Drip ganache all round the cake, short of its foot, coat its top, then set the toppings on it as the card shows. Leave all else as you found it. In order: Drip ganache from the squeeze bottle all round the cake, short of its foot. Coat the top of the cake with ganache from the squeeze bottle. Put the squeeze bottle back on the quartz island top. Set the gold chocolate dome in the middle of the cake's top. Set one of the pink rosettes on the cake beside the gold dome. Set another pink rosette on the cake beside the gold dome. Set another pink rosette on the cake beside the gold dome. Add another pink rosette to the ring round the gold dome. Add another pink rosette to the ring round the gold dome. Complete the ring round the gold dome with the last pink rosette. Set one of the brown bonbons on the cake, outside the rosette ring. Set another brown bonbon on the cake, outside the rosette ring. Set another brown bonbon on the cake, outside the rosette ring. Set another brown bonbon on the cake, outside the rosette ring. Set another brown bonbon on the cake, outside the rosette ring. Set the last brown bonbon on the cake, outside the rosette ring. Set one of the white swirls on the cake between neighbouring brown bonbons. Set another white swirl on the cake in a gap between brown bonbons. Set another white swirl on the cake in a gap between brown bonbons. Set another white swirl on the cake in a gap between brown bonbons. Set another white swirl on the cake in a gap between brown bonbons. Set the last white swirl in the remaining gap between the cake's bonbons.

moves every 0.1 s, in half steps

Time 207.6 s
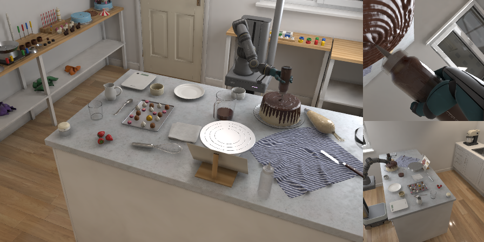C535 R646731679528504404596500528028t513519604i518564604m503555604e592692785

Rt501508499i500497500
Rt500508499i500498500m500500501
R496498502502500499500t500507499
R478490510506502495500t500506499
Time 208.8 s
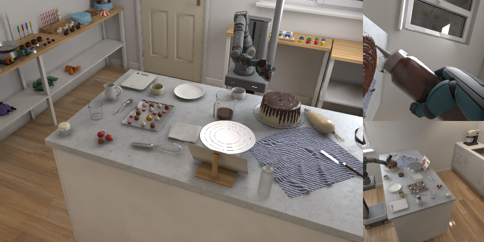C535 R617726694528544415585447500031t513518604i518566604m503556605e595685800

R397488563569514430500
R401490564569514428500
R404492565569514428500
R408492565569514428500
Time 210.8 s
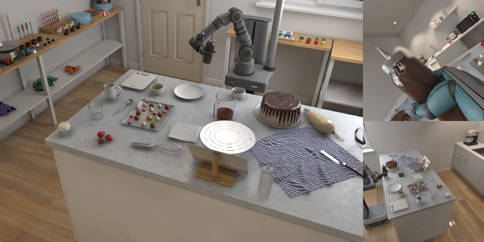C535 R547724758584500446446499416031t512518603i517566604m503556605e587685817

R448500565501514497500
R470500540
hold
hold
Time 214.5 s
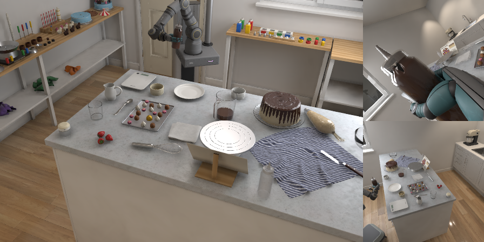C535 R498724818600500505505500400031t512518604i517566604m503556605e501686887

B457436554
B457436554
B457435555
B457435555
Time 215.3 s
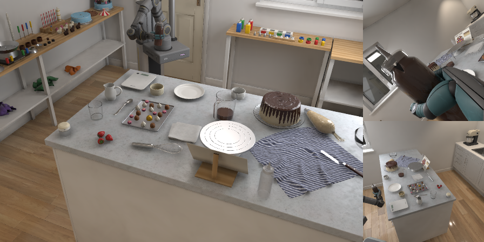C535 R466724832593500537537500407031t512518604i517566604m503556605e447686897

B458436554
B458437554
B458438553
B459439552
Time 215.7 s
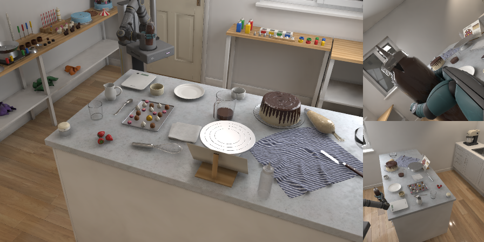C535 R449724834586500551551500414031t512518604i517566604m503556605e420686896

B460440551
B460441550
B461442549
B462444548
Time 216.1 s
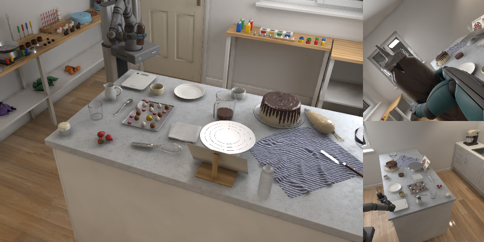C535 R433724834577500563563500423031t512518604i517566604m503556605e395686890

B463446546
B464447545
B466449543
B467451542
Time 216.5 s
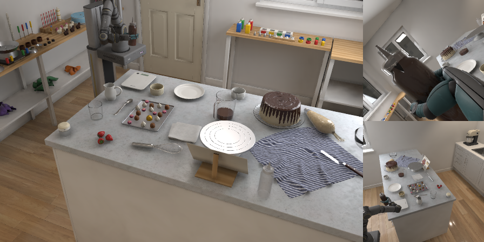C535 R419724831568500573573500432031t512518604i517566604m503556605e374686883

B468454540
B469456538
B471458536
B473460534
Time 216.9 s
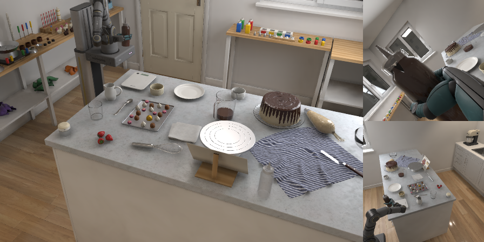C535 R408724828560500580580500440031t512518604i517566604m503556605e356686874

B474463531
B476466529
B478469527
B480471525
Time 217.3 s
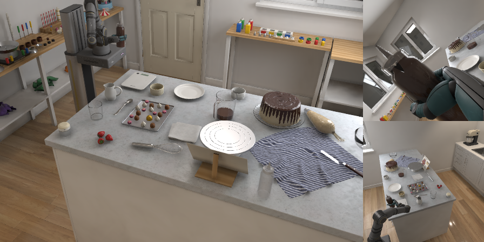C535 R400724825553500585585500447031t512518604i517566604m503556605e344686866

B481474523
B483476521
B485479518
B488482515
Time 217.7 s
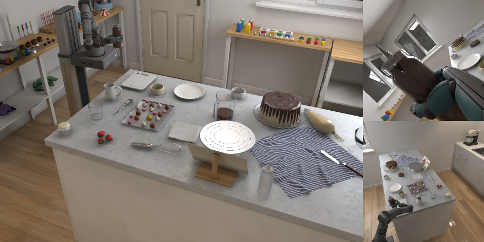C535 R394724822548500588588500452031t512518604i517566604m503556605e335686859

B490486512
B492489510
B494492508
B496494505
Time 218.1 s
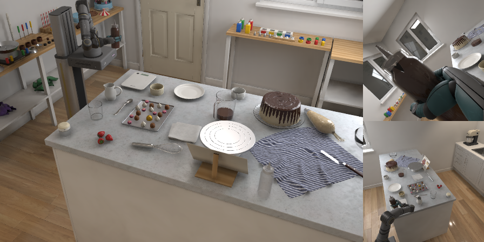C535 R392724821545500589589500455031t512518604i517566604m503556605e331686856

hold
hold
hold
hold
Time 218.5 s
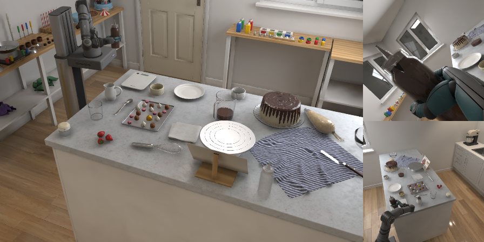C535 R392724821545500589589500455031t512518604i517566604m503556605e331686855

hold
hold
B500498500
B500495500
B500491500
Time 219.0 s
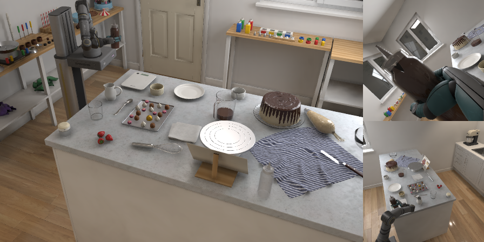C535 R391724820545500589589500455031t512518604i517566604m503556605e331686854

B500487499
B500483499
B500478499
B500474499
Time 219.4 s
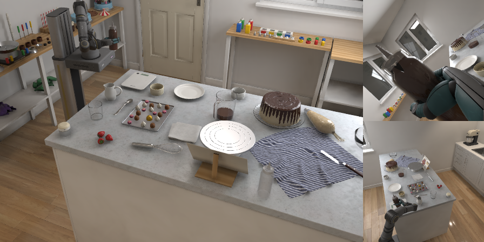C535 R389724812545500589589500455031t512518604i517566604m503556605e329686848

B500470499
B499467499
B499463498
B500460498
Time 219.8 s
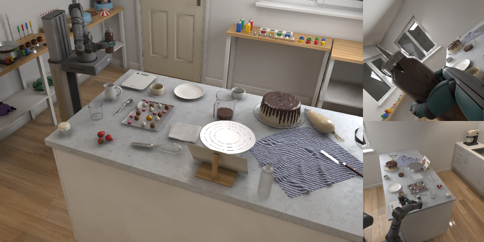C535 R385724797546500589589500454031t512518604i517566604m503556605e325686834

B500456498
B500452498
B500449498
B500446498
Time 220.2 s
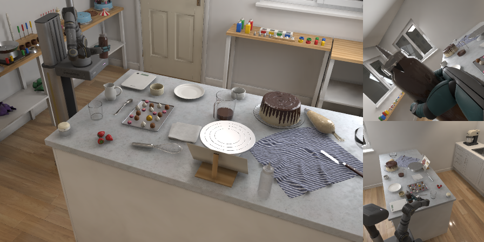C535 R379724777546500589589500454031t512518604i517566604m503556605e320686815

B499443498
B499441497
B499438497
B500435497
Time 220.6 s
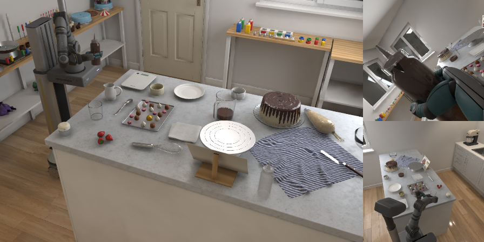C535 R371724752547500588588500453031t512518604i517566604m503556605e312686791

B500433497
B500431497
B499429497
B499428497
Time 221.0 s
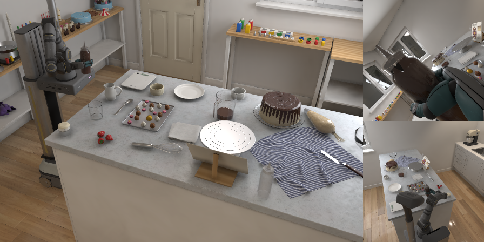C535 R363724722548500588588500452031t512518604i517566604m503556605e304686762

B499426497
B500425497
B500424497
B500423497
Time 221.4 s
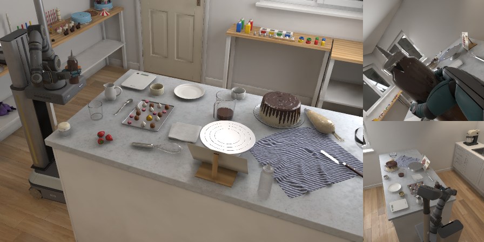C535 R353724691549500587587500451031t512518604i517566604m503556605e295686732

B499422497
B499422497
B499423497
B499423496
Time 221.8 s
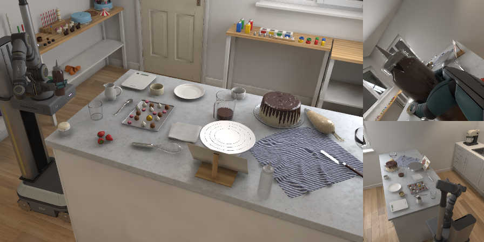C535 R342724659549500587587500451031t512518604i517566604m503556605e284686700

B499423496
B500423497
B500424497
B499425497
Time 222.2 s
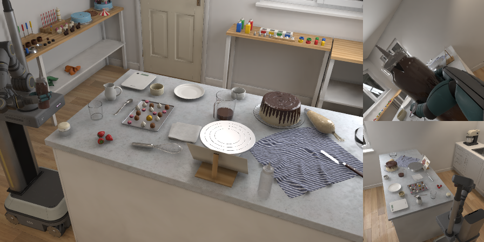C535 R331724627550500586586500450031t512518604i517566604m503556605e274686669

B499426497
B500428497
B500429497
B499431497
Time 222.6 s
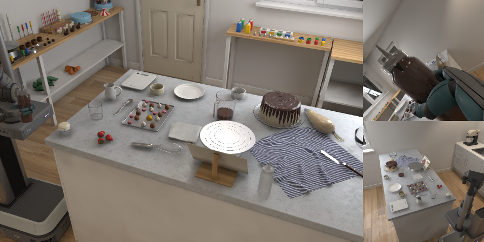C535 R321724597551500586586500449031t512518604i517566604m503556605e264686639

B499433497
B500436497
B500438498
B500441498
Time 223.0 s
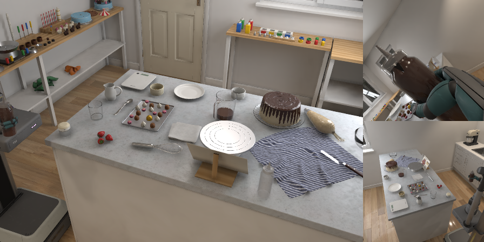C535 R312724571552500586586500448031t512518604i517566604m503556605e255686613

B499444497
B499447497
B499450498
B500453498
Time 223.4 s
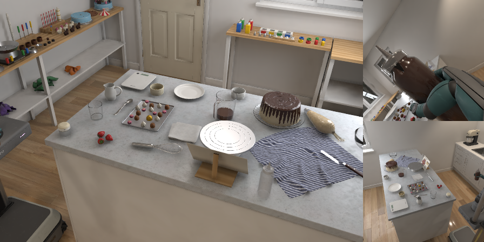C535 R303724549552500585585500448031t512518604i517566604m503556605e247686591

B500456498
B500459499
B500463499
B500468498
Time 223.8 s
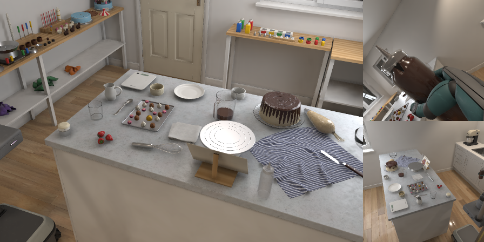C535 R297724533553500585585500447031t512518604i517566604m503556605e241686575

B500472498
B500475499
B500479500
B500483500
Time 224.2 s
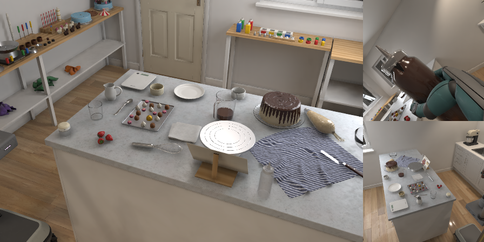C535 R294724523553500585585500447031t512518604i517566604m503556605e237686564

B500487499
B500491499
hold
hold
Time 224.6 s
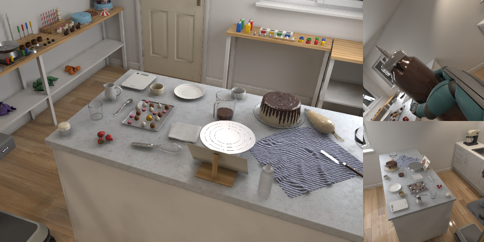C535 R293724520553500585585500447031t512518604i517566604m503556605e236686560

hold
hold
hold
B501499501
B504496506
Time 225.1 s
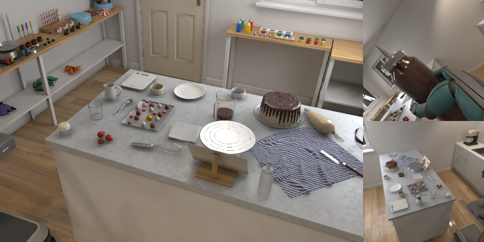C535 R293724521553500585585500447031t512518604i517566604m503556605e236686560

B511491515
B519485525
B527479535
B534473545
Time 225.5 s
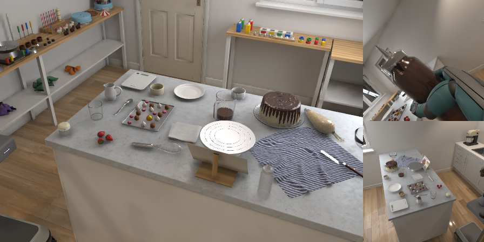C535 R303724518547500588588500453031t512518604i517566604m503556605e243686554

B540469553
B546465559
B550462565
B553460569
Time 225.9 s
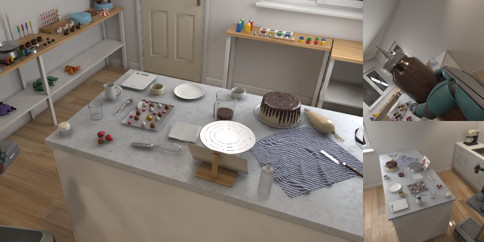C535 R328724513531500595595500469031t512518604i517566604m503556605e263686538

B556459572
B557459573
B556459573
B555459571
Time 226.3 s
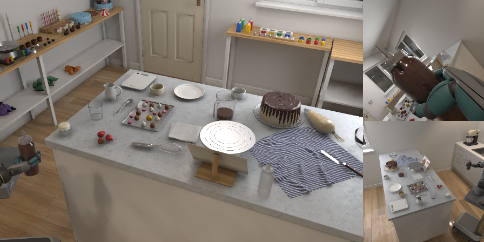C535 R360724513510500599599500490031t512518604i517566604m503556605e291686524

B552461568
B548464563
B543467557
B538471550
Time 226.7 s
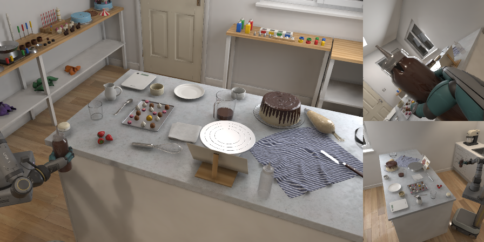C535 R388724519491500600600500509031t512518604i517566604m503556605e318686517

B531476541
B524482531
B516487521
B508493511
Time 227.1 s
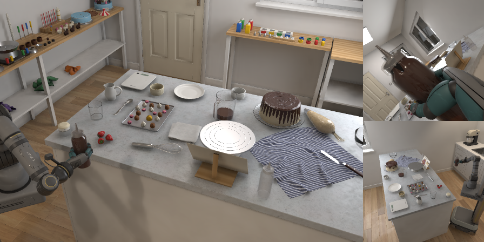C535 R402724525482500598598500518031t512518604i517566604m503556605e332686515

hold
hold
hold
hold
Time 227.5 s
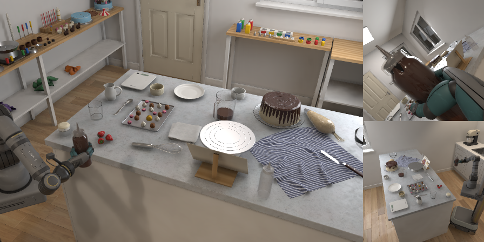C535 R402724525481500598598500519031t512518604i517566604m503556605e333686515

R505500502
R524500515500504500500
R550500533502510499500
R579500550504520500500
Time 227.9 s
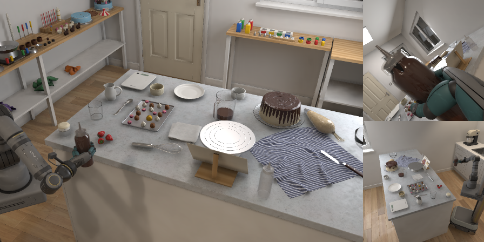C535 R405724527483500599599500517031t512518604i517566604m503556605e334686515

R601500565504528500500
R611502573506534499500
R618504579507540501500
R619506581509546500500
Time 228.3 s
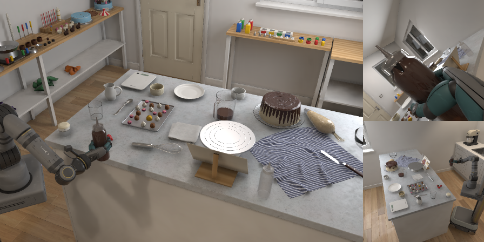C535 R421724537498496600600499502031t512518604i517566604m503556605e337686518

R622508582509548500500
R622512582509550500500
R622514582509550500500
R620516582509550500500
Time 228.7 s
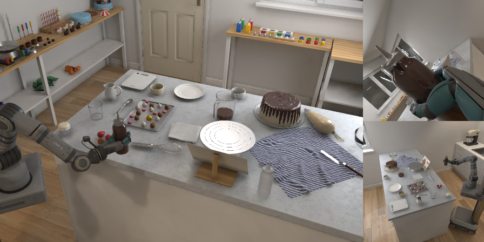C535 R441726549523491597597499477031t512518604i517566604m503556605e342688521

R620520582510548502500
R619526581510546502500
R619532581508540503500
R619540581505532502500
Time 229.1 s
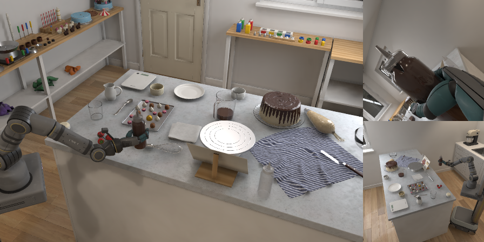C535 R461729561545486588589501454031t512518604i517566604m503556605e353693523

R616548580503524503500
R612564575503516501500
R602580566
R585602552
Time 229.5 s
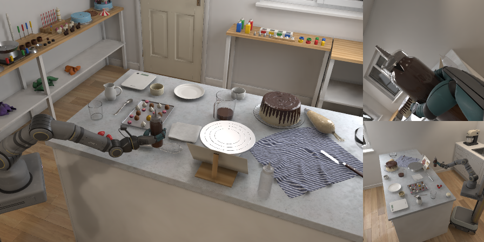C535 R478737573554485583584502446031t512518604i517566604m503556605e367707529

R563620538
R538632522
R520632511
R508614503
